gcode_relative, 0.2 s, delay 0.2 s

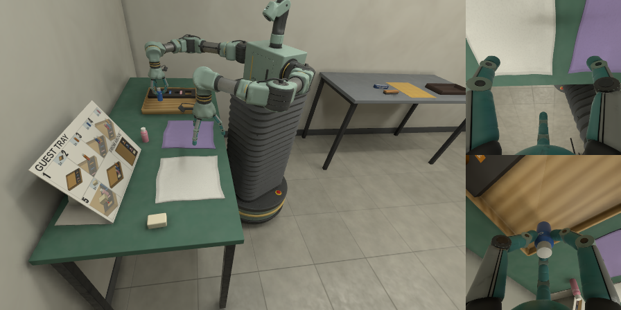R 494 -460 117, 0 0 -100, 0 100 0, 25, tips 0 -19 146, 18 11 146, -19 11 146. L 524 132 169, 0 0 -100, 0 -100 0, 142, tips 0 82 147, 71 -41 147, -71 -41 147. Base. Camera 935 829 715, -50 -59 -64, -80 59 7

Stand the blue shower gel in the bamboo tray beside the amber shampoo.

T1 G91 G1 X-24.5 Y-38.4 Z-1.9 A0.0 B0.0 C0.0 S10.6
